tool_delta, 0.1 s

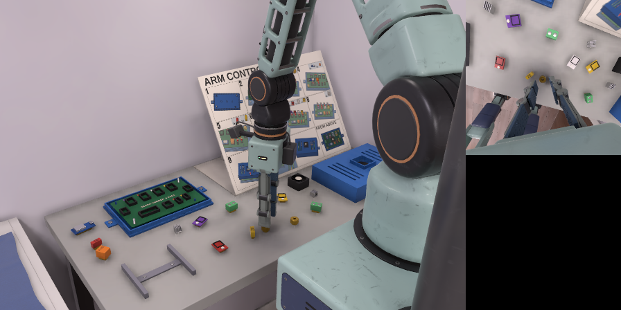R 67 548 819, -1 100 1, 35 -1 94, 31. Base. Camera 598, -1 45 89, 100 1 0

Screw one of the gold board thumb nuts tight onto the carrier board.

R502499507500500500500 B500500500
